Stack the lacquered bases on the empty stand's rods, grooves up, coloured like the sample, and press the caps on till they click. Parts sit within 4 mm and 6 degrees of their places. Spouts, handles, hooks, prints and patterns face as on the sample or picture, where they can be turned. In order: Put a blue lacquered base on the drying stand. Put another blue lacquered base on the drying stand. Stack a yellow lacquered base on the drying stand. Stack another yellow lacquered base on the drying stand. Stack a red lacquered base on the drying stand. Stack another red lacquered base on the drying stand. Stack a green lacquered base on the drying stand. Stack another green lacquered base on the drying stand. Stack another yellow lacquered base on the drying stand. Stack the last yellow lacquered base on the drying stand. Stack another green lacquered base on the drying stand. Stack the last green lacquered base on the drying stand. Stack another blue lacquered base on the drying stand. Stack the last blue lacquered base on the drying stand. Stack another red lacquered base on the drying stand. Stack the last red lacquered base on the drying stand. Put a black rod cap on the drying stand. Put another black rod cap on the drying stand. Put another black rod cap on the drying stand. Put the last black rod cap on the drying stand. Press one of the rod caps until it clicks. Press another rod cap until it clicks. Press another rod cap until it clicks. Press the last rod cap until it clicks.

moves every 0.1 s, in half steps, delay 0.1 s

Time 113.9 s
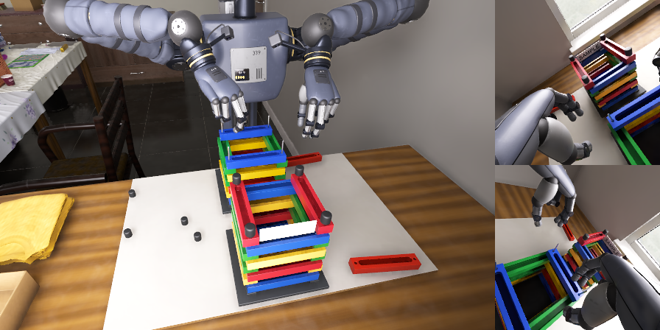C537 R496582403506600505566499425041t515519625i524575625m507575625r490540566l479539560e400527436 L541586393488599497485501599041t515481624i524425625m506425625r490460566l478461559e612532463

R584490558504520495500 L565532424500504493500e507528489
R583504557504520495500 L555544423500504496500e497528480
R583520557504520495500 L548554423500502496500
R579536554504520495500e603464487 L544560423500502496500
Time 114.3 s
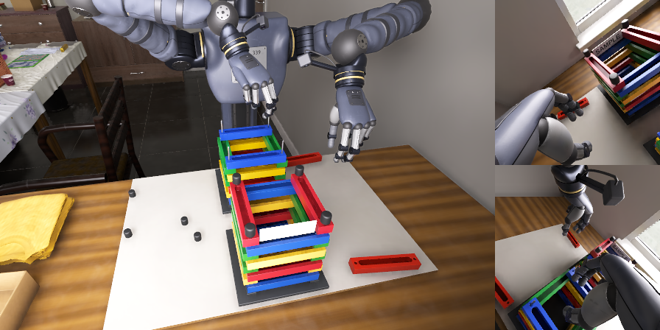C537 R515582416510599506554500416041t515519625i524575625m507575625r490540566l479539560e419516433 L555594377491600499488500599041t515481624i524425625m506425625r490460566l478461559e612539459

R574550550505520492500e607474487 L540562421500504496500
R566562546503520493500 L538564422499504494500
R560572543503520493500 L537564423499502494500
R553578540503520493500 L537564423500502496500
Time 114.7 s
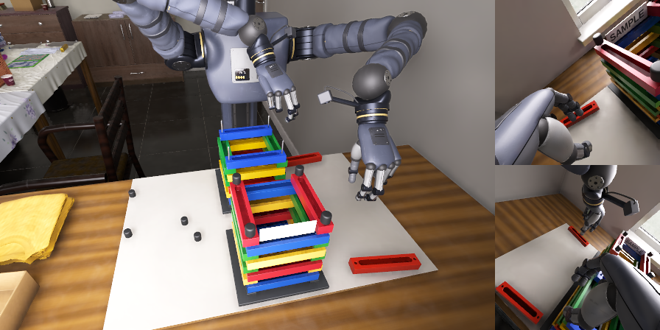C537 R529591425514599506543500410041t515519625i524575625m507575625r490540566l479539560e437513430 L563606362495600499490500600041t515481624i524425625m506425625r490460566l478461559e609546453

R551580536501518494500e609528486 L537564423500504496500
R545584531502514496500e601536488 L535564424500504496500
R536586524502512496500e584562476 L532564430500502496500
R525588517501510497500e558600454 L520558452
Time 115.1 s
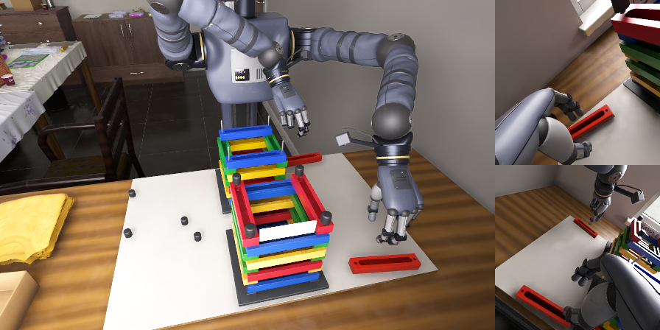C537 R540609433518598506531500405041t515519625i524575625m507575625r490540566l479539560e461519427 L572620346498600500493500600041t515481624i524425625m506425625r490460566l478461559e600558444

R515586512501506497500e535622447 L506550475499500498500
R507572507e516608457 L499528491
R502552503e507582474 L496508498
R499528503e501544487
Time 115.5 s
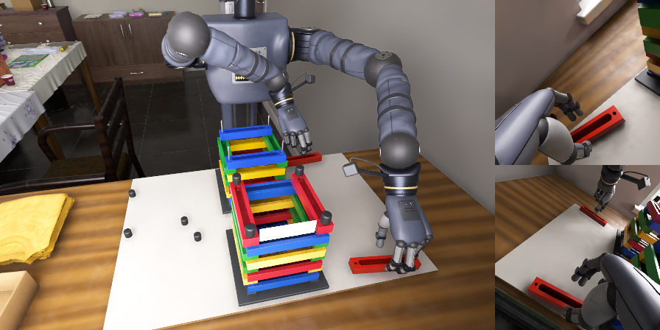C537 R544627436520598506527500404041t515519625i524575625m507575625r490540566l479539560e469541417 L575630339500600501493499600041t515481624i524425625m506425625r490460566l478461559e594566440

Re501514497
hold
hold
hold
R499502498e495510496 L497502499
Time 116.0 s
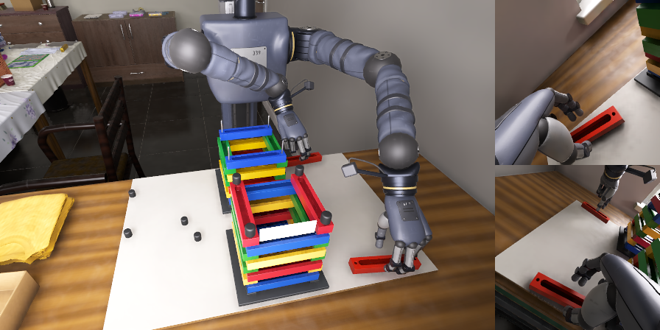C537 R544630436520598506526500404041t515519625i524575625m507575625r490540566l479539560e470547416 L575630339500600500493500600041t515481624i524425625m506425625r490460566l478461559e593566440

R500508496e493524493 L496508500
R500518496e494544490 L496520500
R499526498e493556488 L497526499
R500528500e494552490 L499528498
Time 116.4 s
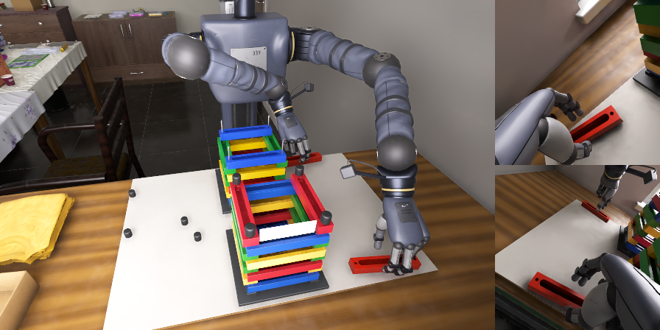C537 R544633435520598506526500404041t515519625i524575625m507575625r490540566l479539560e468555413 L574633339500600500493500600041t515481624i524425625m506425625r490460566l478461559e593568439

R500526500e496538493 L500524500
R498516501e498520497 L500514500
Re500508500 L500504500
hold
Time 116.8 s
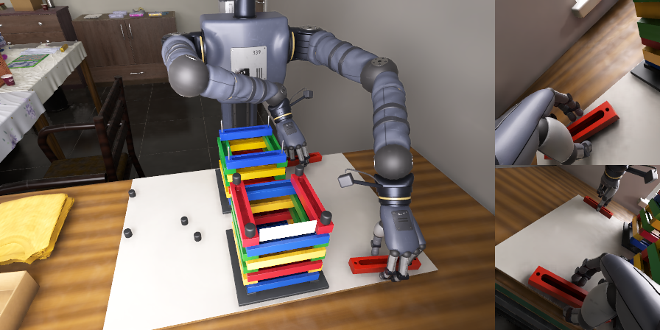C537 R544637435520598506527500404041t515519625i524575625m507575625r490540566l479539560e467560413 L574637339500600500493500600041t515481624i524425625m506425625r490460566l478461559e592570439

hold
hold
hold
Rt500509500i500492500m500492500
R500500500499502498500t500513500i500488500m500488500
